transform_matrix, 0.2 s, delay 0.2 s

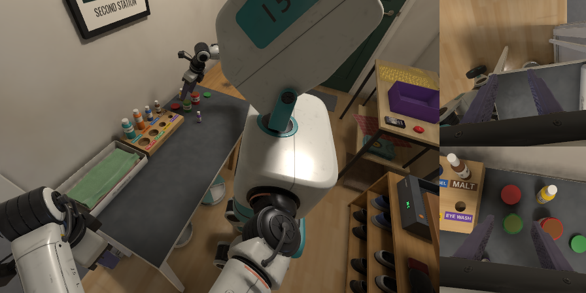R 490 -443 115, 37 -8 -93, -22 -98 0, 66. L 413 342 179, 0 0 -100, 97 -23 1, 52. Base. Camera 137 394 728, 12 -65 -75, -97 -24 5
right matrix: 0.902 -0.222 0.370 0.490 -0.207 -0.975 -0.080 -0.443 0.379 -0.004 -0.926 0.115; gripper: 0.066
left matrix: 0.229 0.973 0.005 0.413 0.973 -0.229 -0.004 0.342 -0.003 0.005 -1.000 0.179; gripper: 0.052
base: 0.000 0.000 0.000

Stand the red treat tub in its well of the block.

right matrix: 0.904 -0.224 0.364 0.468 -0.208 -0.975 -0.082 -0.508 0.373 -0.001 -0.928 0.102
left matrix: 0.229 0.973 0.004 0.413 0.973 -0.229 -0.003 0.342 -0.002 0.005 -1.000 0.179
